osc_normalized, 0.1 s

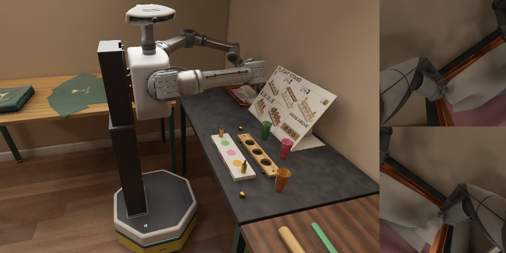R 740 105 49, -1 0 -100, 100 -3 -1, 0, tips 18 48 132, 17 61 137, 7 49 68, -11 46 60. L 745 308 49, -1 0 -100, -100 3 1, 0, tips 18 -44 132, 18 -60 134, 7 -49 68, -12 -47 60. Base. Camera -52 -1067 670, 23 81 -54, 96 -27 0

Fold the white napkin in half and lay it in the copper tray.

[0.027, 0.000, -0.024, 0.000, 0.000, 0.000, 1.00, -0.012, -0.119, 0.063, -0.025, 0.131, 0.081, 0.000, 0.000, 0.025, 0.000, -0.013, 0.025, 0.025, 0.004, -0.025, 0.000, 0.000, 0.000, 1.00, 0.000, 0.013, 0.007, 0.000, -0.012, 0.007, 0.000, 0.000, 0.000, 0.000, 0.000, 0.000, 0.000, 0.000, 0.000]
